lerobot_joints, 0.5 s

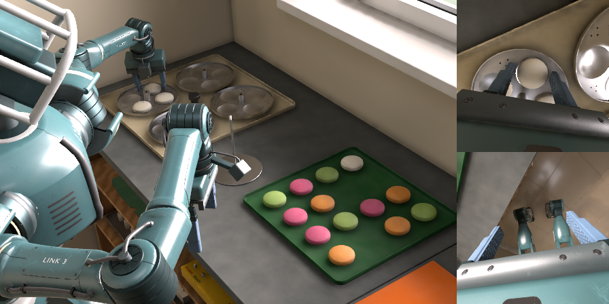R joints 100 16 -78 107 -77 101 -87, 353 -1 994, 0 0 -100, 0 -100 0, 110. L joints 109 120 -108 46 -103 69 29, -18 849 789, -4 26 -97, 99 17 1, 61. Torso joints 310. Base. Camera 668 -983 1824, -21 81 -55, 98 19 -9
{"right_j1.pos": 99.6, "right_j2.pos": 15.8, "right_j3.pos": -78.0, "right_j4.pos": 106.6, "right_j5.pos": -76.7, "right_j6.pos": 101.1, "right_j7.pos": -86.9, "right_grip.pos": 100, "left_j1.pos": 109.3, "left_j2.pos": 120.4, "left_j3.pos": -108.2, "left_j4.pos": 45.9, "left_j5.pos": -102.8, "left_j6.pos": 68.8, "left_j7.pos": 28.8, "left_grip.pos": 56, "t1.pos": 309.5, "forward.pos": 0.0, "left.pos": 0.0, "turn_left.pos": 0.0}

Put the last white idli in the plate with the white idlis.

{"right_j1.pos": 99.7, "right_j2.pos": 15.8, "right_j3.pos": -77.9, "right_j4.pos": 106.5, "right_j5.pos": -76.7, "right_j6.pos": 101.2, "right_j7.pos": -87.0, "right_grip.pos": 100, "left_j1.pos": 105.6, "left_j2.pos": 121.3, "left_j3.pos": -103.5, "left_j4.pos": 50.1, "left_j5.pos": -103.4, "left_j6.pos": 71.6, "left_j7.pos": 30.9, "left_grip.pos": 58, "t1.pos": 309.2, "forward.pos": 0.0, "left.pos": 0.1, "turn_left.pos": 0.0}
